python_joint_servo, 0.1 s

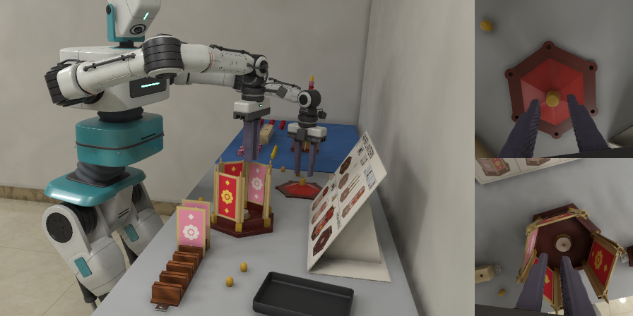R joints 107 8 -103 80 109 -83 80, 471 10 199, 0 0 -100, -19 -98 0, 20. L joints 81 44 -88 69 86 -84 -80, 563 331 73, 0 0 -100, 96 -27 0, 40. Torso joints 315. Base. Camera 869 -1168 559, -33 90 -28, 93 36 3
right.servo_j([1.872, 0.136, -1.794, 1.400, 1.894, -1.447, 1.401])
right.gripper.move(0.020)
left.servo_j([1.417, 0.764, -1.531, 1.206, 1.492, -1.467, -1.400])
left.gripper.move(0.040)
torso.move(0.315)
base.move(0.000, 0.000, 0.000)

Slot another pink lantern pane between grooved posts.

right.servo_j([1.895, 0.295, -1.797, 1.556, 1.886, -1.450, 1.332])
left.servo_j([1.417, 0.764, -1.532, 1.206, 1.491, -1.467, -1.399])
